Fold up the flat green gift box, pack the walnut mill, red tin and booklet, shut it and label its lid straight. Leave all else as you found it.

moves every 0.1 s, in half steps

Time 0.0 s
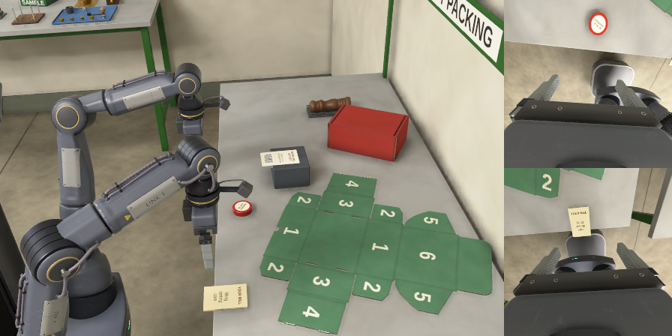C534 R464701467500600500504500400110e400663427 L449704562500600500505500400110e373663557

R497498499 L497498499
R497496499 L497496499
R497490499e500492500 L499490498e502492499
R497482499e500482500 L499480498e502480499
R499472498e500470500 L497470499e500470500
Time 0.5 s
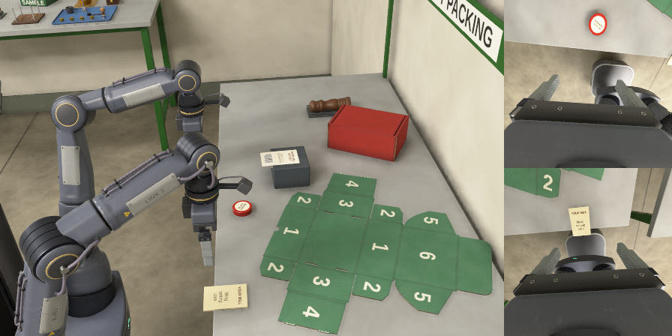C534 R464699467500600500504500400110e400661427 L449701562500600500504500400110e373661557

R499464498e500464500 L497464499e500464500
R497454499e503458501 L497456499e500458500
R497448499e503456501 L499448498e503456501
R497444499e503456503 L497444499e504456501
R497450499e503458503 L497450499e502456499
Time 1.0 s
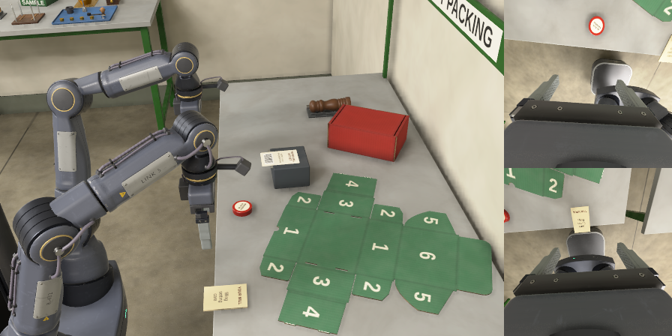C534 R464686467500600500504500400110e400651427 L449689562500600500505500400110e373651557

R497454499e501456502 L497454499e502456499
R499458498e500458500 L497456499e500458500
R499456498e500458500 L497454499e502458499
R497458499e502458499 L499456498e502458499
R497456499e500458500 L499456498e502458499
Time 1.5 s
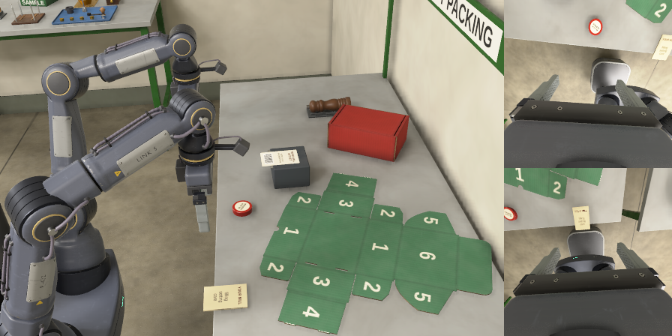C534 R464676467500600500504500400110e400640427 L449679562500600500504500400110e374640557

R497456499e500456500 L497456499e500456500
R497456499e501456502 L497456499e500456500
R497456499e500456500 L497456499e500456500
R497454499e503456501 L497454499e503456501
R497456499e502458499 L497456499e500458500
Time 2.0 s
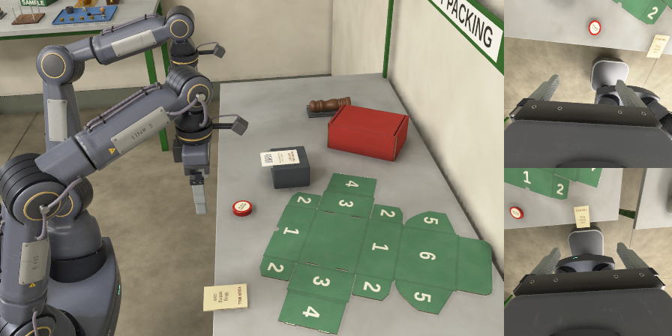C534 R464664467500600500504500400110e400628427 L449666562500600500505500400110e373628557

R499458498e500458500 L497458499e500458500
R499456498e501458502 L499456498e502458499
R497458499e500456500 L497456499e502456499
R497458499e500458500 L497456499e500458500
R497456499e500458500 L497456499e500458500
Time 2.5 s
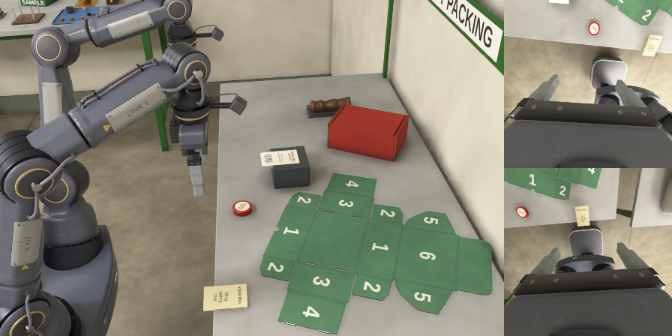C534 R464653467500600500504500400110e400617427 L449655562500600500504500400110e373617557

R497456499e502458499 L497456499e502458499
R497454499e502458499 L499454498e502456499
R497454499e500456500 L497454499e503456501
R497454499e501456502 L497454499e501456502
R497456499e501456502 L497456499e500456500
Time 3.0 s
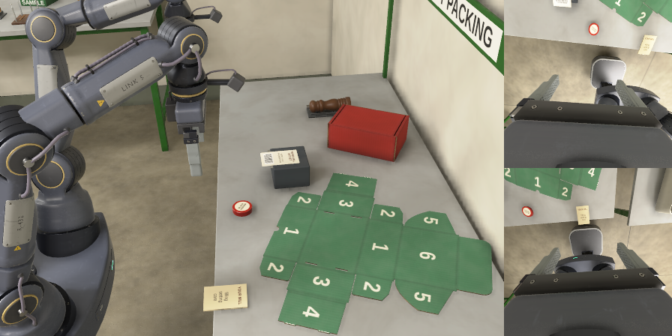C534 R464642467500600500504500400110e400606427 L449644562500600500504500400110e374606557

R497456499e500456500 L497454499e502456499
R497458499e500456500 L497458499e500456500
R497466499e499456498 L497464499e498456501
R497476499e499464496 L497476497e498464501
R497484497e499478498 L497484497e500478500
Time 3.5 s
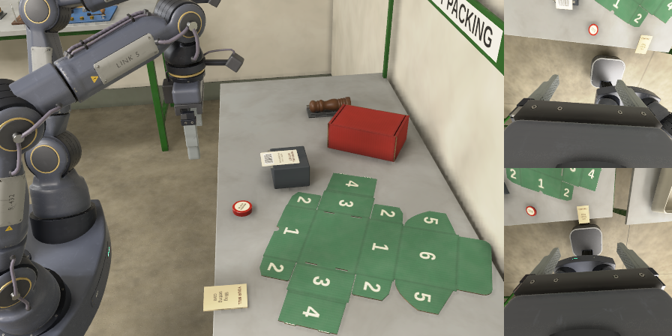C534 R464634467500600500505500400110e400595427 L449636562500600500505500400110e373595557

hold
R499496498
hold
hold
hold
B501501499
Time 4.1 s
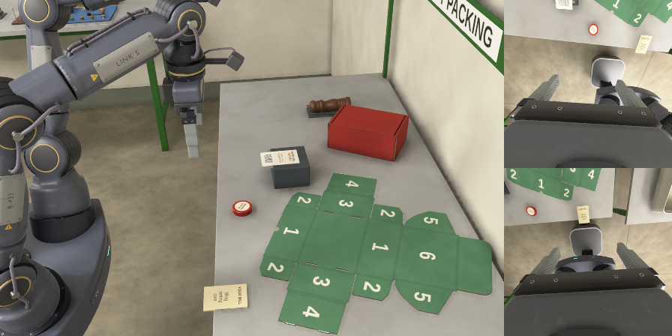C534 R464633467500600500504500400110e400594427 L449635562500600500504500400110e373594557

B504505496
R497498499 B509513492
L501498502 B515522486
B521530480
B527537475
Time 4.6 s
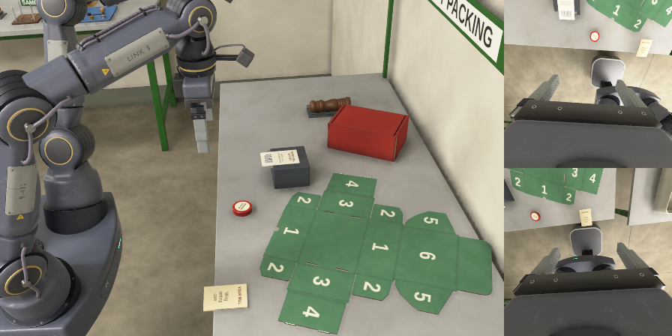C534 R470633472500600500500500400110e403594433 L460635567500600500500500400110e382594564

B532542471
B536548467
B539551465
B541555463
B544557461
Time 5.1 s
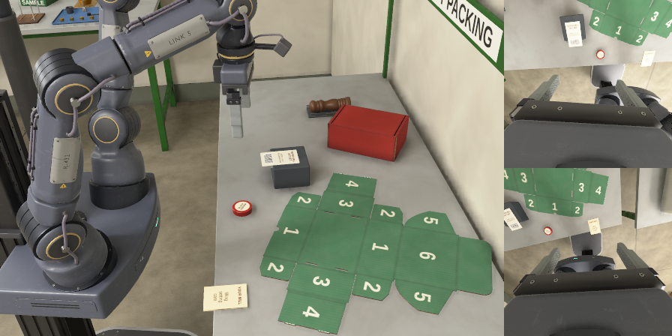C534 R487633484500600500488500401110e416594453 L489635579500600500488500401110e410594585

B545559459
B544558460
B542556461
B540553464
B536548467
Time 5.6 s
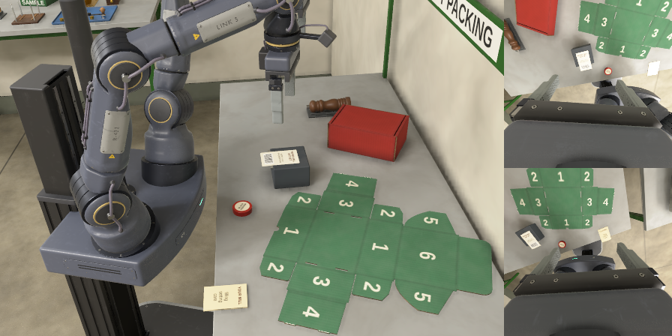C534 R509633494500600500474500403110e434594473 L524635589500600500474500403110e446594606

B532543471
B527537475
B522530479
B516522484
B511514490
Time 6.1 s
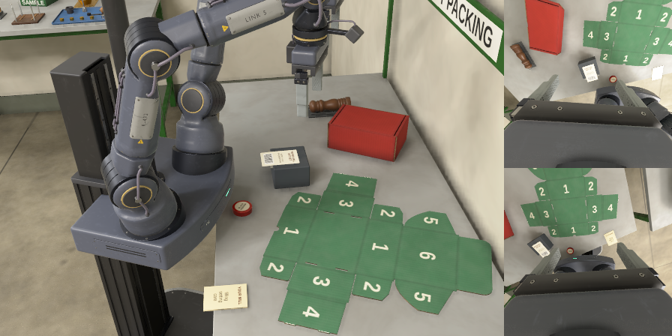C534 R521633499500600500467500406110e445594485 L543635592500600500467500406110e469594615

hold
hold
L495498497
hold
hold
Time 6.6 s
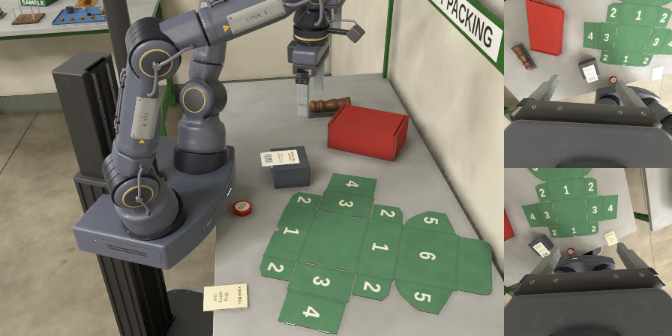C534 R521633498500600500466500406110e447594485 L544635592500600500466500406110e471594616

hold
hold
hold
R503538503500500500460 L507532483500500500460
R509580510500500500460 L521570466500500500460
R514610512500500500460 L529596453500500500460
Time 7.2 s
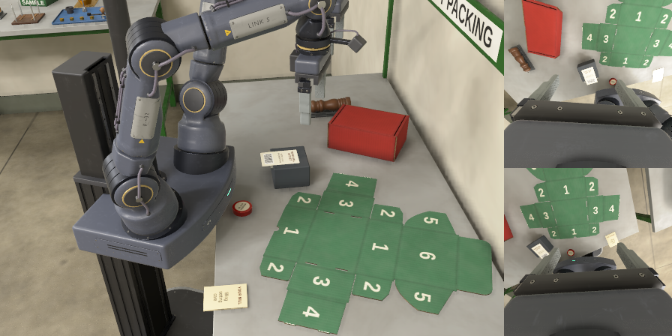C534 R522638499500600500466500406110e447594485 L545640590500600500466500406109e473595615

R515616514 L532602450500500500460
R514620517500500500465 L531604448500500500460
R514620517 L531604448499500498460
R515620514 L531604448499500498460
R515624514501500497500 L531608448499500498460
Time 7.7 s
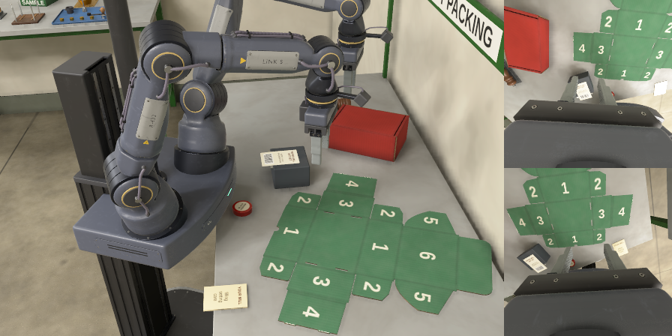C534 R527672503499600500466499406060e453597486 L555670575500600500466500406031e486597609

R517620513 L532604450500500500470
R516618516 L530604450
R516620516 L531604448499500498500
R516620516 L531606448
R515624514 L533606447
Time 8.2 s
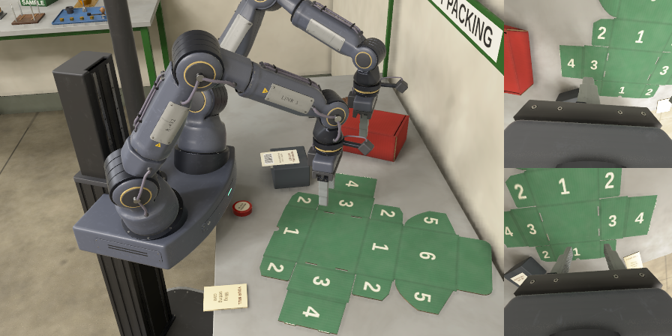C534 R532704508500600500466500406060e467604490 L563698562500600500466500406000e503605599

R515620514 L533604447
R515620514 L531604448
R515614514 L528600451
R509572510 L517564469
R501524504
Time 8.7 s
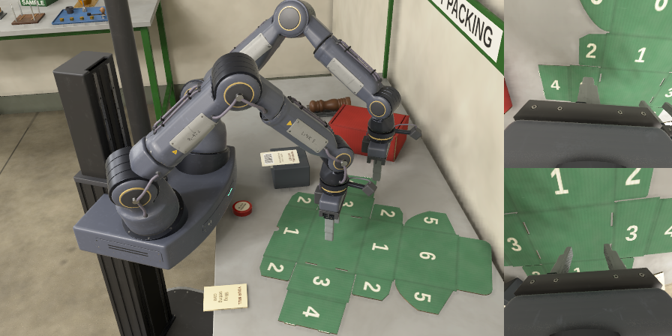C534 R536732511499600500466500406060e483618495 L571723550499600500466500406000e518619587

L498496501
hold
hold
hold
hold
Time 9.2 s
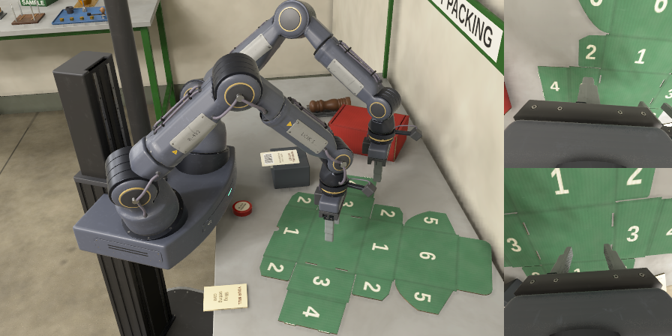C534 R536732511500600500466500406060e483617495 L571722550500600500466500406000e518619588

R497496499 L496496499
hold
hold
hold
R498524507 L503508503
R500552515 L510520505
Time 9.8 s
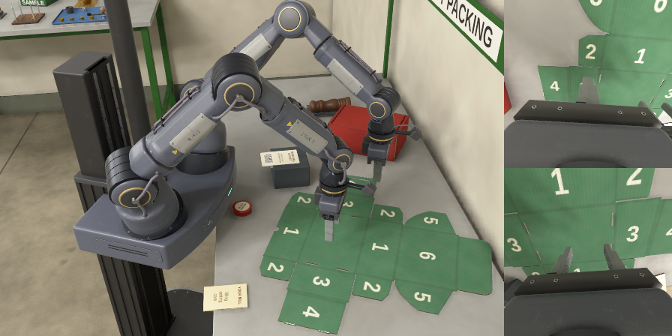C534 R536733511500600500466500406060e484618496 L571722550500600500466500406000e518619588

R502572520500498500500 L515530508
R504572520 L515530508
R502554512 L515530508
R497536503 L513530508
R497520499 L513530508
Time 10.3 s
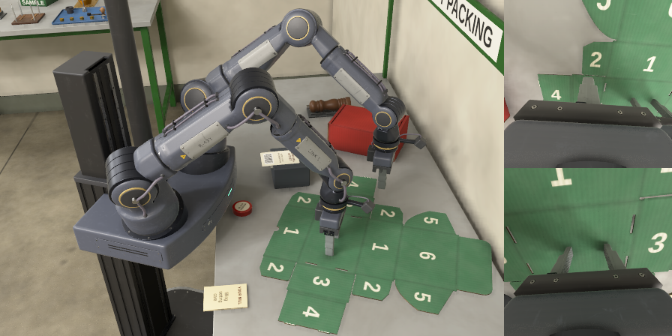C534 R537748515500600500467500406060e491628500 L576730552500600500466500406000e523625587

R496518495 L515530508
R491518480 L517534507500498500500
R486518463 L517532507
L515530508
L513526506
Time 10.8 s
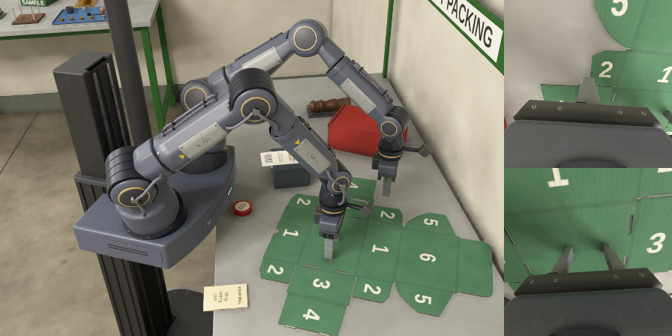C534 R536749512500600500467500406058e491627498 L580739555500600500467500406000e527632586

L508516504
L503506501
L499498498
hold
hold
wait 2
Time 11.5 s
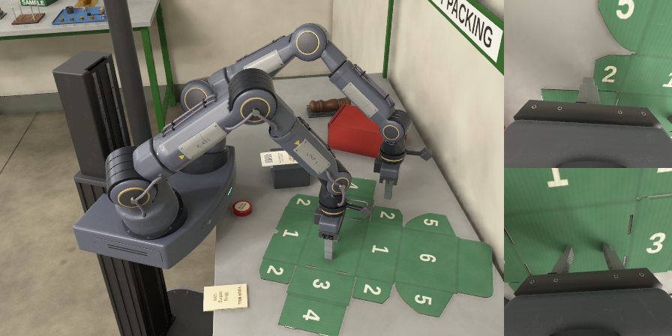C534 R536749512501600500467500406059e491627498 L581742555500600500467500406000e528634586

L497496497
hold
hold
hold
L500510500
L501522502
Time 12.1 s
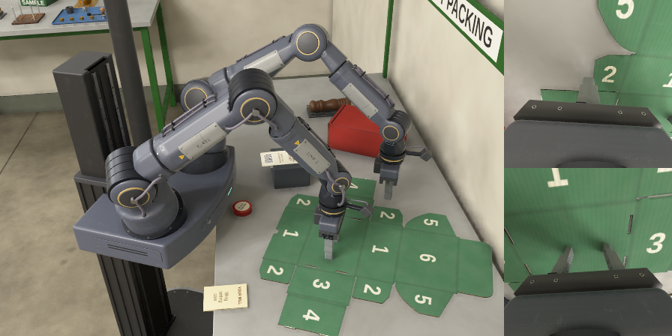C534 R536749512501600500467500406059e491627497 L581743555500600500467500406000e528635586

L501530504
L503528503
L500526500
L498520494
L494510487
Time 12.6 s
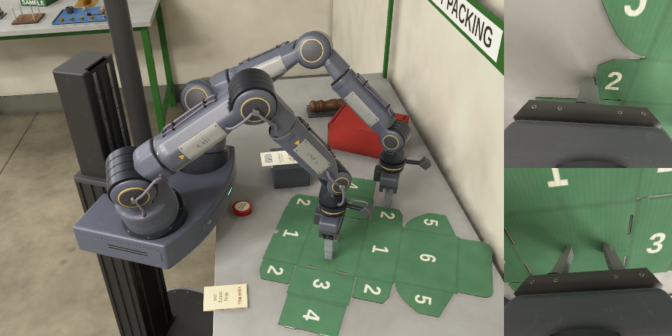C534 R536749512501600500467500406059e491627497 L582749556500600500467500406000e531639585

L493502483
L493502485500500500500
L494500489
L495496491
L496488493
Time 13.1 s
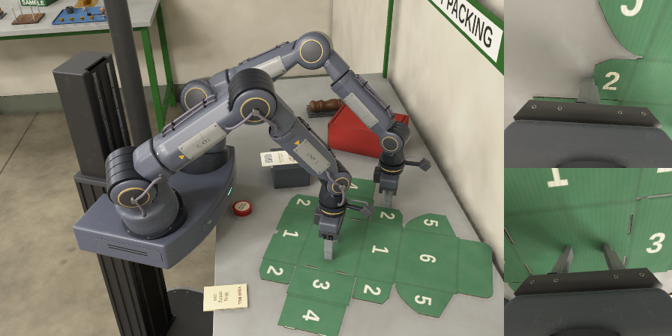C534 R536749511500600500467500406059e490627497 L581749554500600501467501405000e530639584

L496476493
L495468491
L493460485
L491454480
L488452468
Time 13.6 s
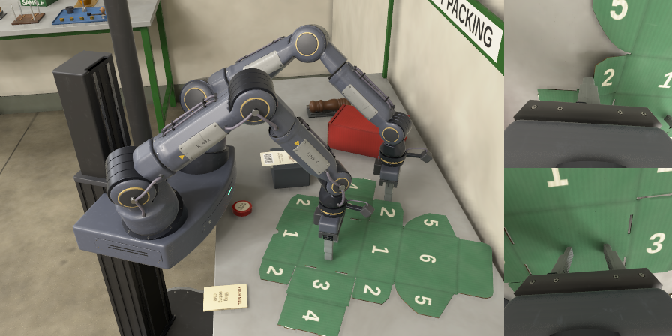C534 R536749511500600500467500406059e490627497 L581740552500600501468501405000e528634584

L485456461
L483464453
L479474448498500501500e491490486
L477488442490500503500
L480502444483500506500
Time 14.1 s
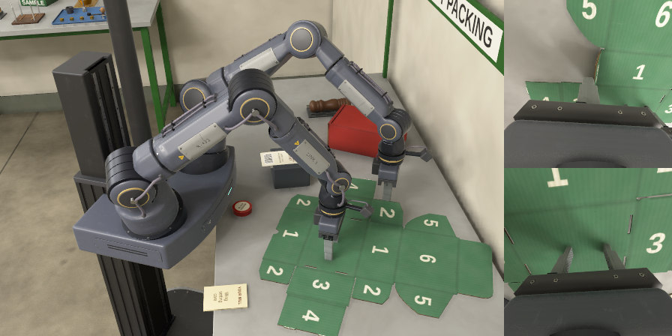C534 R536749511500600500467500406059e490627497 L577734540499600497468497405000e525630581

L482514449477500507500
L482522451475500508500
L485528459473500509500
L488530462473500509500
L490534470473500509500
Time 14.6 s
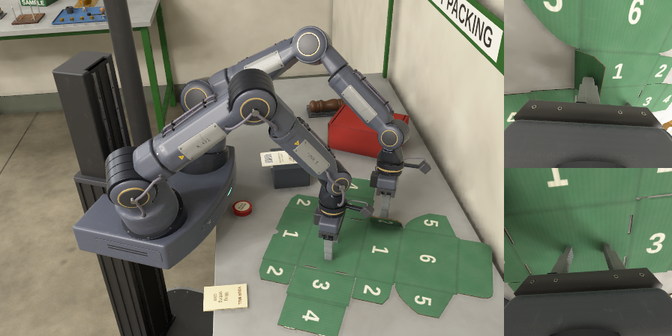C534 R536749511500600500467500406059e490627497 L573740530492596475469474409000e529637585

L490536474475500508500
L492532482483500506500
L494524487490500503500
L496514493
hold
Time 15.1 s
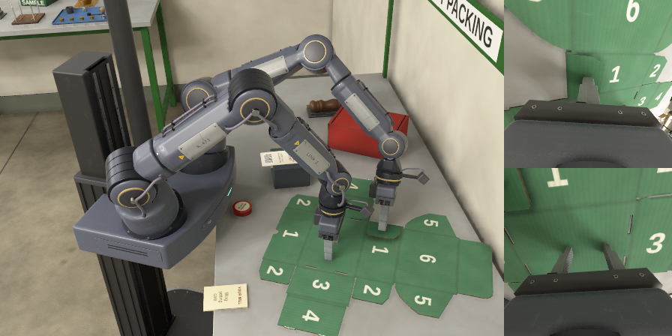C534 R536749511500600500467500406059e490627497 L572747526488593464470462412000e533645589

hold
hold
L499474504506500498500
L499448517513500496500
L497432543523500493500
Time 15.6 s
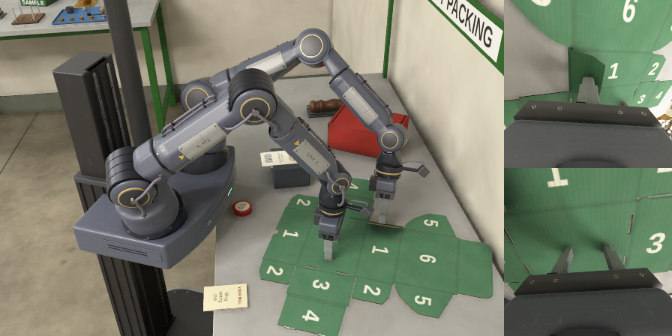C534 R536749511500600500467500406059e490627497 L572740529490595470469469410000e531640588

L490438566530500490500
L474456582530500490500
L455472590529500491500
L435498586521500493500
L418514577513502496500
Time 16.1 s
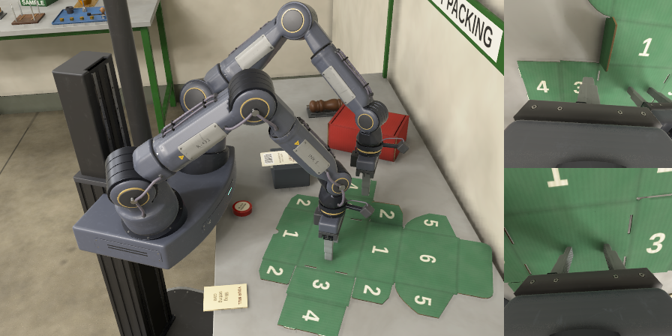C534 R536749511500600500467500406059e490627497 L562733550498600492468492406000e520621590

L407524570508500499500
L403524571508500499500
L404524569508500498500
L408524566508500498500
L414528559506500498500
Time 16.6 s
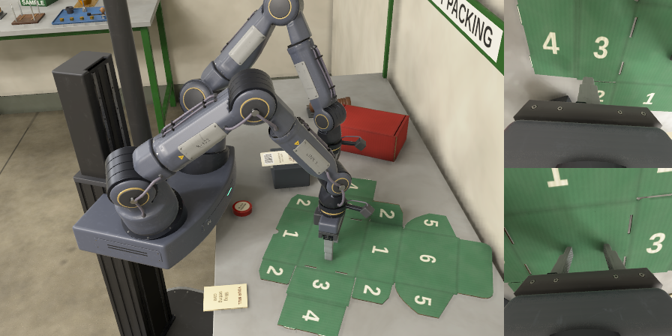C534 R536749511500600500467500406059e491627497 L538740568500600498467498405000e512612594

L428532551504500499500
L445538532504500501500
L461540517
L479534500
L492522494
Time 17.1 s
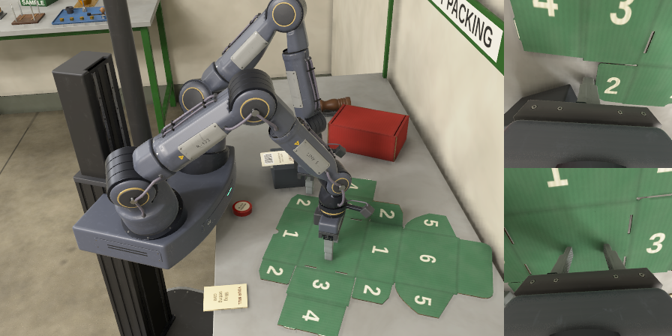C534 R536749511500600500467500406059e491627497 L527749574500600500467500405000e513614588

L494510489
L493504485
L493502485
hold
L498496492
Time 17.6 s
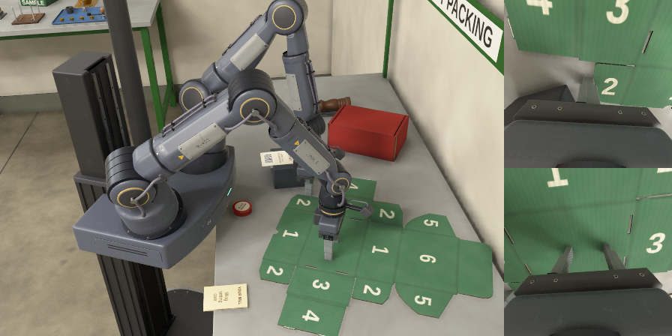C534 R536749511500600500467500406059e491627497 L527749573500600501468501405000e514615585

L498488492
L498478492
L497468490
L495460485e475474527
L491456478
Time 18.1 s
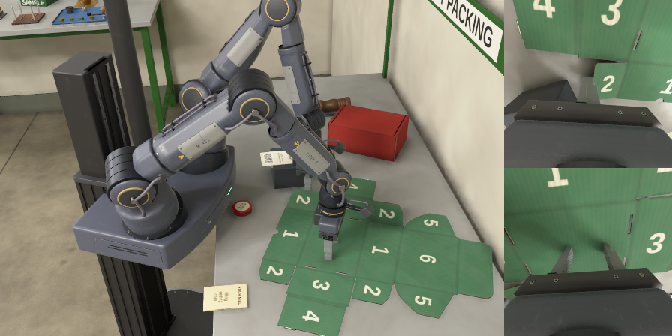C534 R536749511500600500467500405060e490627497 L526743571500600501468501405000e510611589

L490456470
L487456460
L485464452
L483474447496502499500
L482490443490502501500
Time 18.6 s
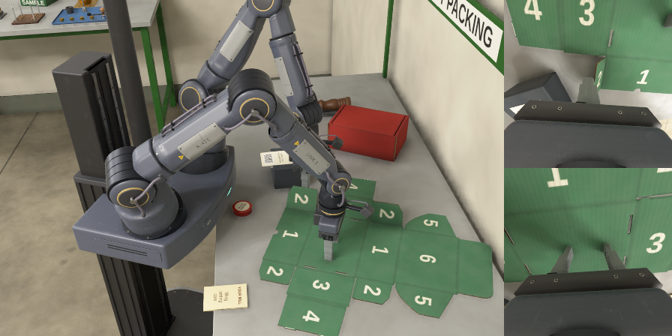C534 R536749511500600500467500405060e491627497 L523734561500600500467500406000e503605589

L480502445485500505500
L482514451477498507500
L483522455473500509500
L485528459473500509500
L486532463473500509500
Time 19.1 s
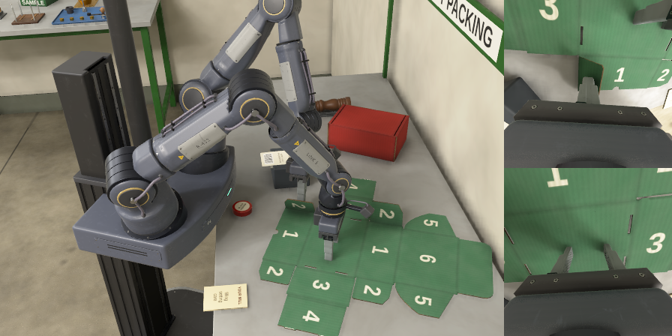C534 R536749511500600500467500405060e491627497 L519739549493598480468479408000e510610593

L488534468473500509500
L490536474475500508500
L492532482483500506500
L494524487490500503500
L496512493
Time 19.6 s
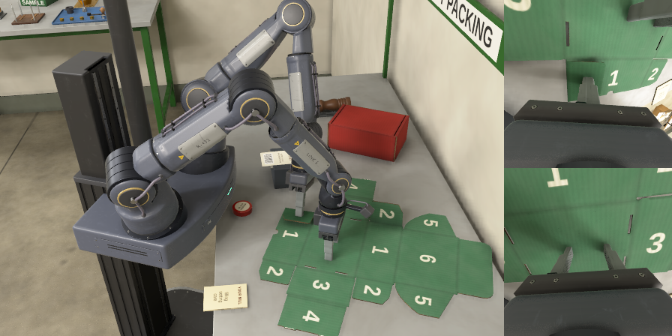C534 R536749511500600500467500405060e490627497 L517746545488593465470463412000e520622601

hold
hold
hold
L502478506506500498500
L506454513511502496500
L515440520518508492500
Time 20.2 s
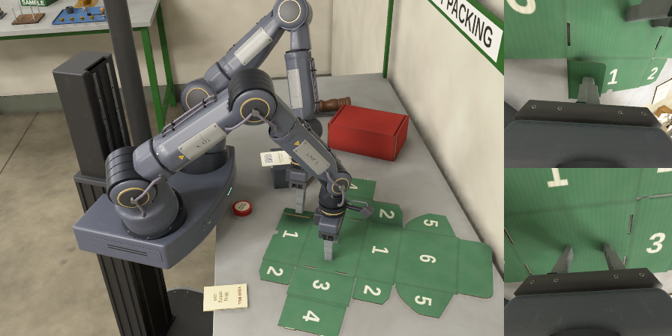C534 R536749511500600500467500405060e491627497 L518742546489594468469467411000e517618600

L523440524522516489500
L534446527525528486500
L541456523526540483540
R492512496 L545472502522554484540
R492504496 L544484481515564489540
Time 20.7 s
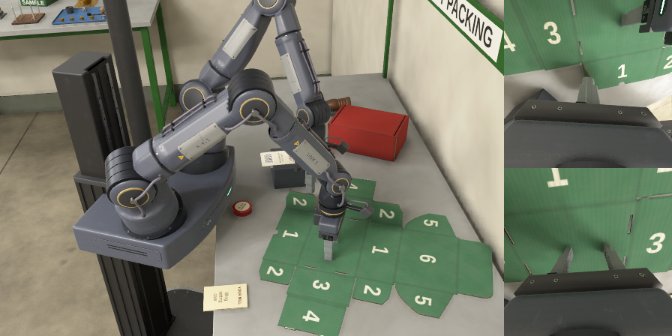C534 R536749511500600500467500405060e491627497 L527730551496599490441489420000e507608596

R492488496 L544494467510572493540
R495472491500500500460 L542500461508574493539
R506468467500500500460 L541506457508576491500
R513482435500500500460 L536510457506574492530
R521492409 L530524455503576495500
